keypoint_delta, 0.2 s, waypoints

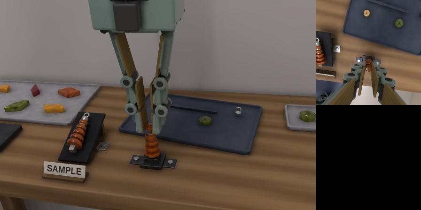R -36 310 492, 0 100 0, 97 0 -24, 15. Camera 1256, -4 50 86, 100 7 0

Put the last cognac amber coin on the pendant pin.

R500505500504500499496500501
